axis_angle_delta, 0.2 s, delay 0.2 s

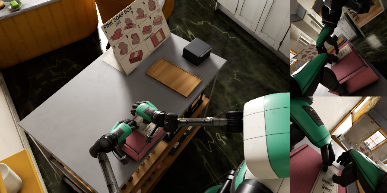R 604 -39 834, 35 -14 -92, 93 -3 36, 41, tips 14 20 124, 21 76 125, 4 75 125, -13 77 121, -27 78 110. L 593 58 804, 9 -30 -95, 1 95 -30, 96, tips 15 13 123, 21 -106 124, 3 -106 125, -12 -106 121, -28 -104 102. Base. Camera 173 475 1904, 36 -47 -81, -80 -60 -1

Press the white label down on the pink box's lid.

right position: -1.2 -0.1 -0.9; rotation: -0.89 0.17 -0.42 0.2; gripper: 4.5; thumb: 0.3 -0.5 0.1; index: 0.0 0.0 0.0; middle: 0.0 0.0 0.0; ring: 0.0 0.0 0.0; little: 0.0 0.0 0.0
left position: 0.0 0.2 -1.2; rotation: 0.94 0.35 -0.02 2.4; gripper: 8.9; thumb: 0.0 0.0 0.0; index: 0.0 0.0 0.0; middle: 0.1 1.2 0.2; ring: 0.0 0.0 0.0; little: 0.0 0.1 0.0
base: 0.0 0.0 0.0
